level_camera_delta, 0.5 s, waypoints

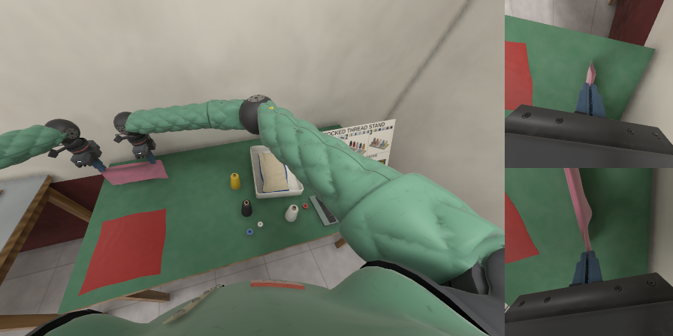R -465 602 539, 0 100 0, -23 0 97, 2. L -676 602 491, 0 100 0, -22 0 97, 2. Base. Head -8 50. Camera 746, 1 77 64, 100 -1 0

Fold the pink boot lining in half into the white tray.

R507476499500501500502 L507477502500502500502 B500500500
